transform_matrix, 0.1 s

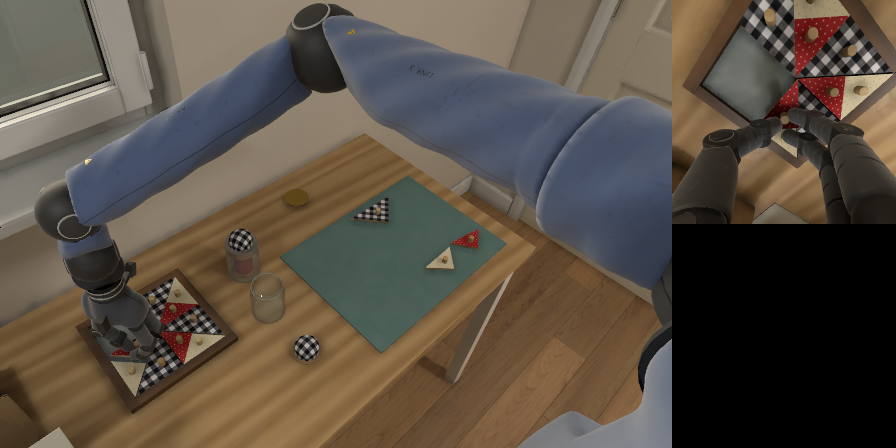R 796 -168 819, -1 0 -100, -94 -33 1, 3, tips 0 -14 176, 15 14 178, -15 8 177. Camera 266 100 1691, 29 -63 -72, -88 -47 6
matrix: 0.330 -0.944 -0.006 0.796 -0.944 -0.330 0.002 -0.168 -0.004 0.005 -1.000 0.819; gripper: 0.003; thumb: 0.000 -0.014 0.176; index: 0.015 0.014 0.178; middle: -0.015 0.008 0.177

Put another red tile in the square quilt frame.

matrix: 0.321 -0.947 -0.006 0.797 -0.947 -0.321 0.002 -0.167 -0.004 0.005 -1.000 0.810; gripper: 0.000; thumb: 0.000 -0.011 0.175; index: 0.015 0.010 0.177; middle: -0.015 0.009 0.177
